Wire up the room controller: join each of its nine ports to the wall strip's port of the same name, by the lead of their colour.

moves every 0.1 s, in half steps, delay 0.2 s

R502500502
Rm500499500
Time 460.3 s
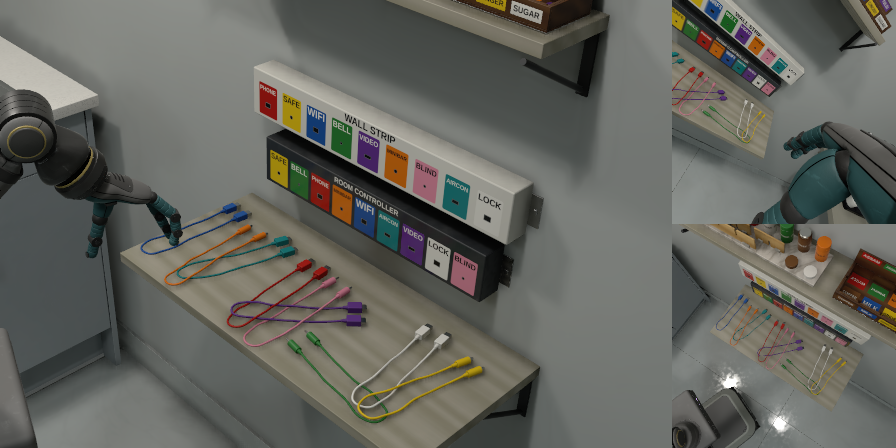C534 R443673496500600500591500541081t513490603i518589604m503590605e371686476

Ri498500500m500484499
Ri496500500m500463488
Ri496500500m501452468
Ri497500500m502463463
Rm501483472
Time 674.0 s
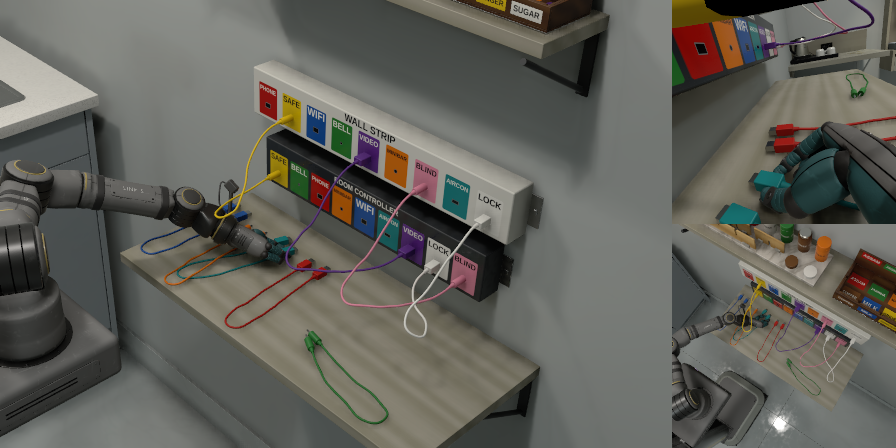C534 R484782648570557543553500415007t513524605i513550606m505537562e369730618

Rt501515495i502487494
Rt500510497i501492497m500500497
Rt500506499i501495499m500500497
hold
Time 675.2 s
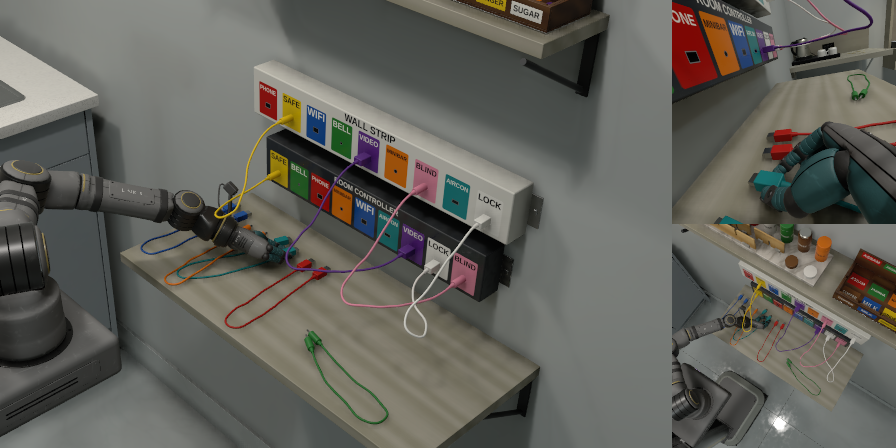C534 R485781645570554546554500416006t513525604i514550606m505537555e368730618

R563484396506490490500
R573478398503488495500
R579466405500486500500e594430510
R570436429495484505500
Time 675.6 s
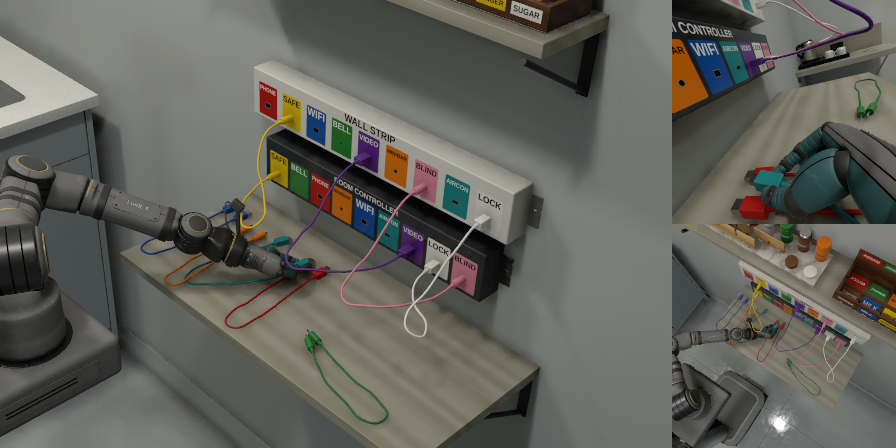C534 R493778628571547553560500420006t513525604i514550606m505537554e370728618

R559410454492486510500
R553388472489488513500
R554386476489490513500
R564404467490492510500
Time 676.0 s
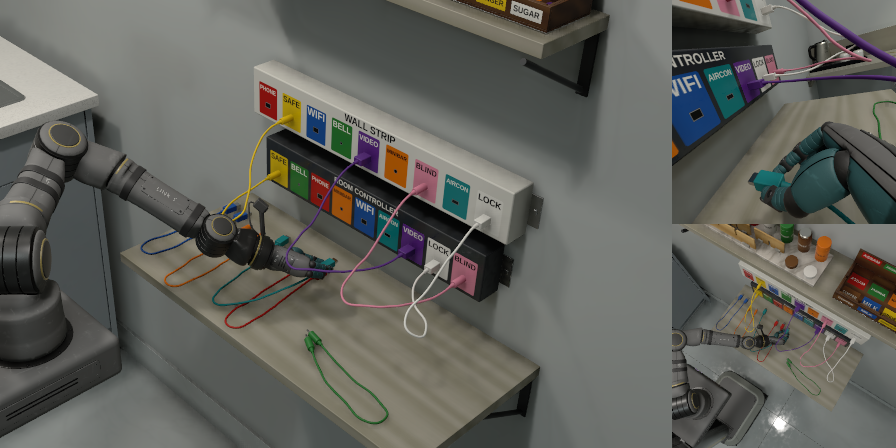C534 R505766617564552557566500425006t513525604i514550606m505537554e386712619

R570432458493494508500
R566464455
R551484462
R530496477
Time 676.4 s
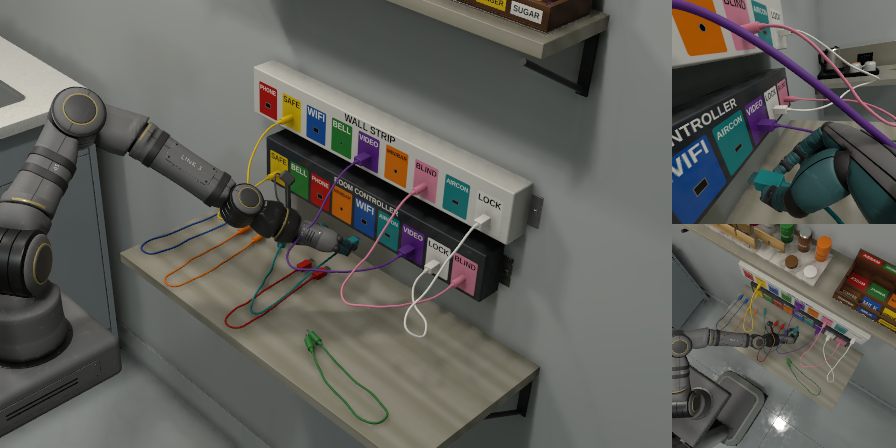C534 R516751611558559556570500428006t513525604i514550606m505537554e399689608

R514498489
hold
hold
hold
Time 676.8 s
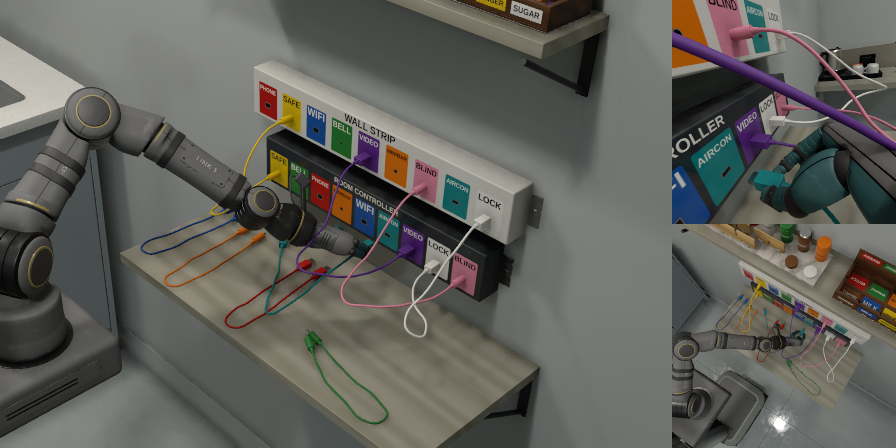C534 R521750607558559557570500429006t513525604i514550606m505537554e406687603

hold
hold
R500502500
hold
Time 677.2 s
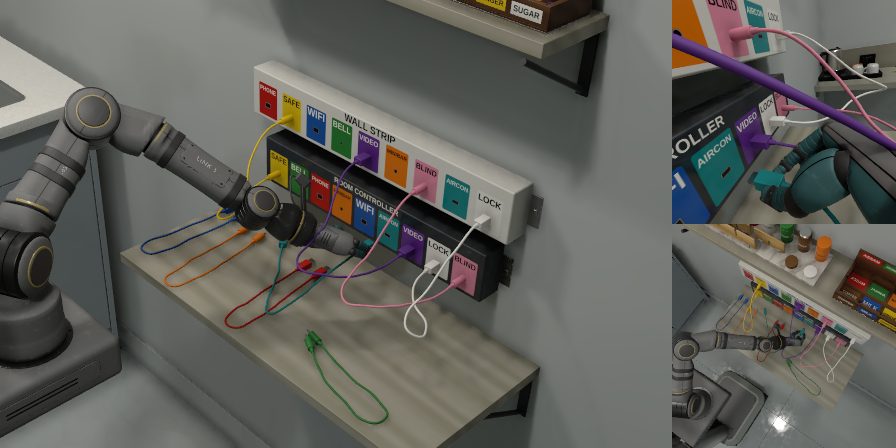C534 R521750607558559557570500429006t513525604i514550606m505537554e406687603

hold
R500500500
hold
hold
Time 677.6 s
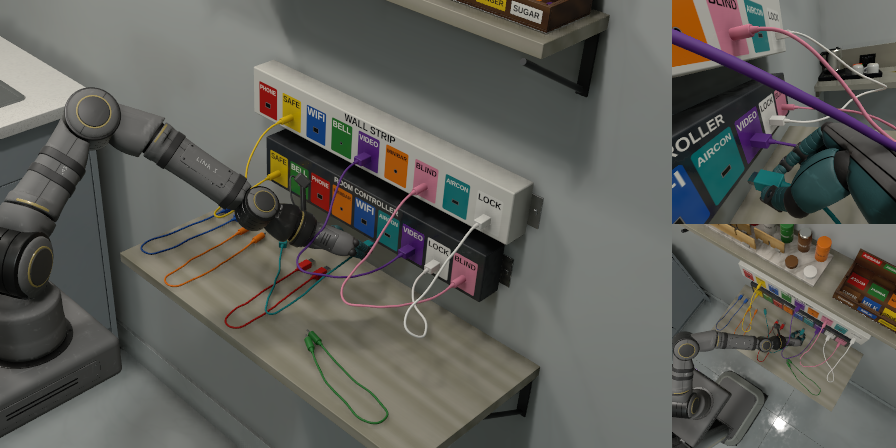C534 R521750607558559557570500429006t513525604i514550606m505537554e406687603

R502498502
R508498507498500502500
R513498511497500505500
R518498516497500505500
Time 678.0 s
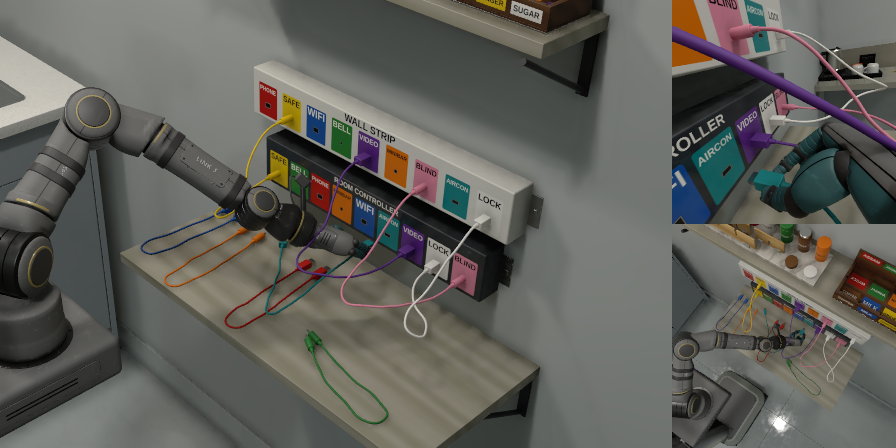C534 R521750607558559557570500429006t513525604i514550606m505537554e406687603

R522498516497502505500
R522498518497502505500
R520498516495502505500
R518496515
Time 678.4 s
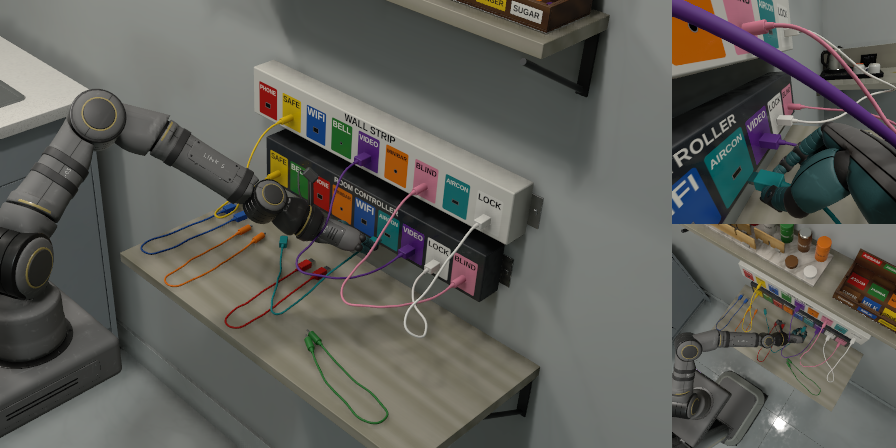C534 R524750610556562555570501428006t513525604i514550606m505537554e409686601

R515498513498500502500
R513500511503502503500
R511498512505504505500
R506498509505504505500
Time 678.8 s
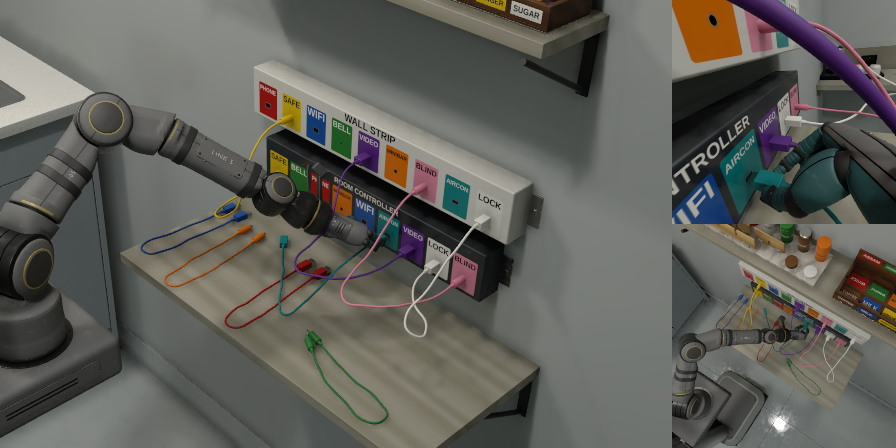C534 R527750613555564554569501428006t513525604i514550606m505537554e412687600

R504498507t503507498i501493497
Rt504509498i501491497m500501499
Rt504510497i501490496
Rt503512496i501489496
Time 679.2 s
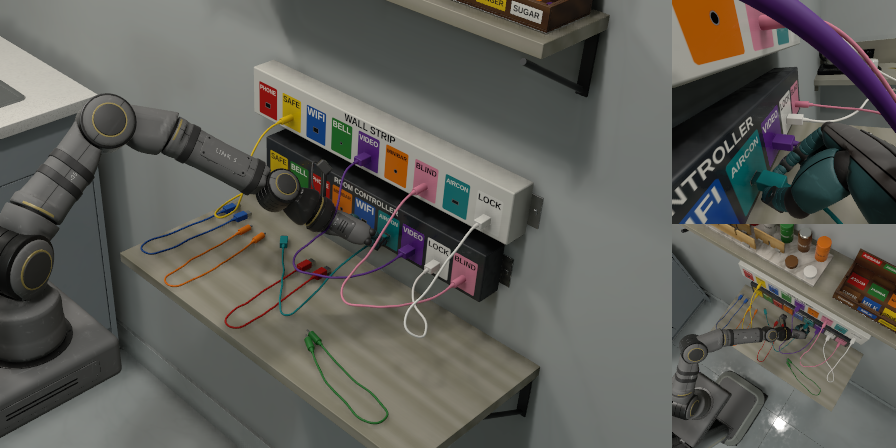C534 R528749614555564554567504426005t512526604i514550605m505537554e413686598

Rt503513496i502488496m500500499
R505500503502500500500t503519493i503483493
R505500505506502499500t504527488i505475487
R508500507508502498500i505474487
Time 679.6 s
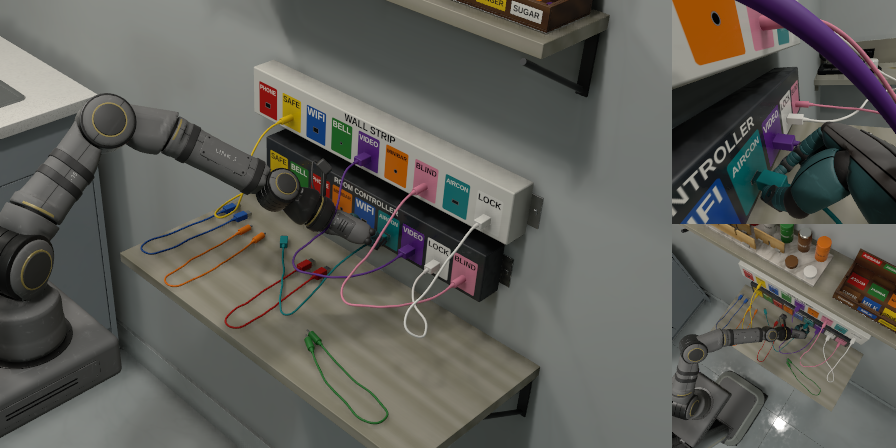C534 R528749614555564554567504426005t513526604i513550605m505538553e413686598

R508502510512502497500t505527488i506474486
R510502510514502499500
R508502510
R508500510
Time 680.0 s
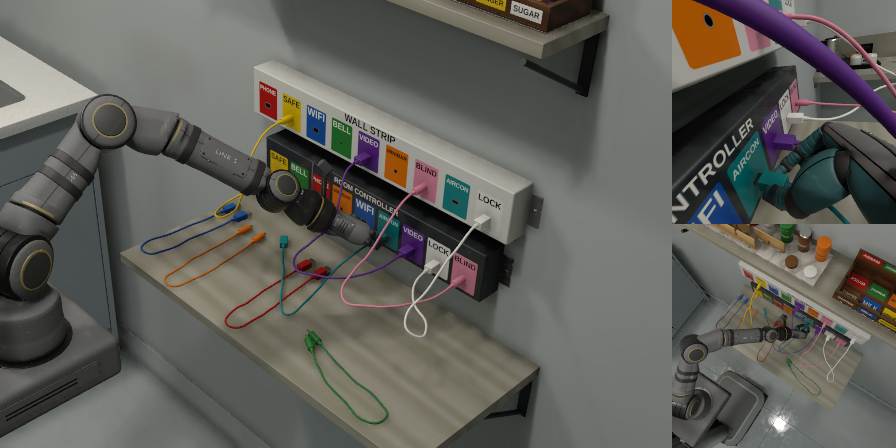C534 R528749614556561556566508425004t512527604i513549605m505538553e414687599

hold
hold
R509500512504498499500t508531485i507470483
R512500516510500500500t509535481i508467479
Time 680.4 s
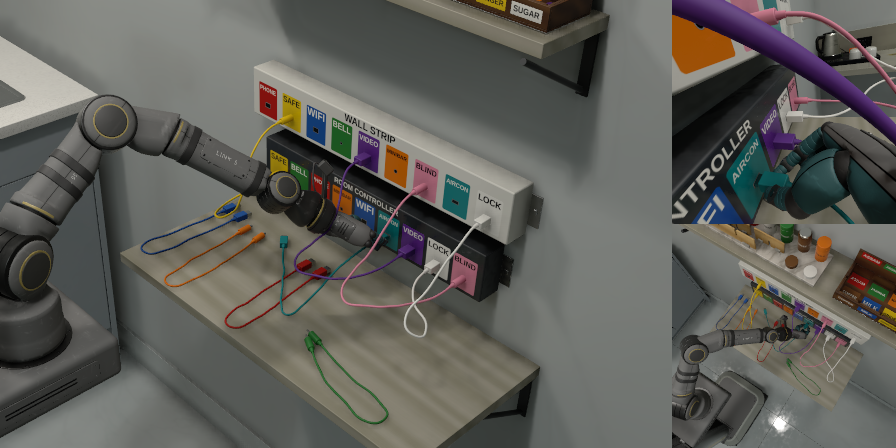C534 R529749614556559557566510425004t511527604i513549605m505538553e414687598

R515502519515500501500t509536480i508466478
R515502521516500500500
hold
Rt509535480i508465477
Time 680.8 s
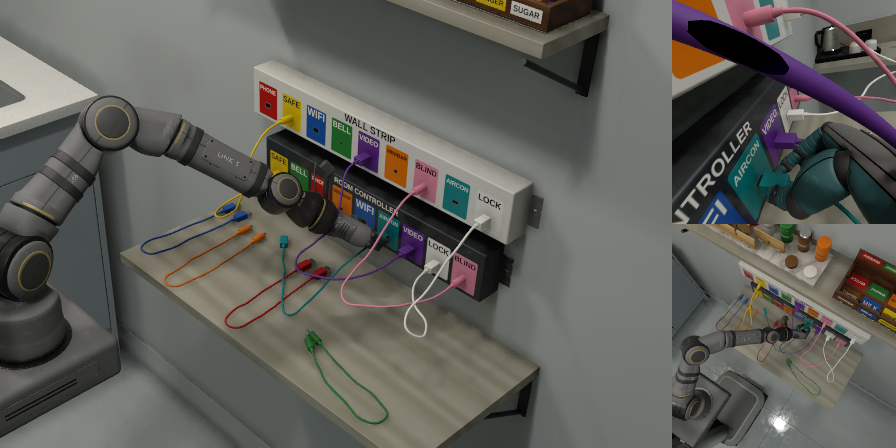C534 R529749614557556560565514425003t509528603i513549605m505538553e415686597

R511502520504498499500
hold
R509502521
R507502521502498498500
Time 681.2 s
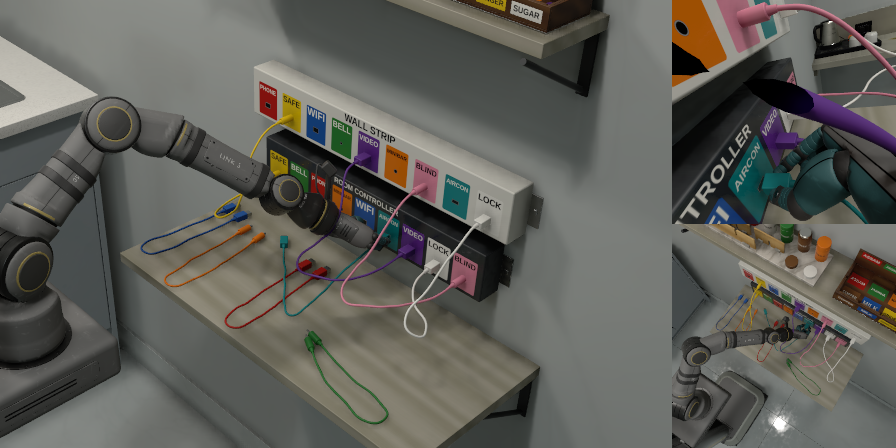C534 R530749615557554562565517426002t506529602i513549605m505538553e416686596

R505504521507504494500
R503504524512510491500
R504506526516514488500
R505504530516514488500t511532482
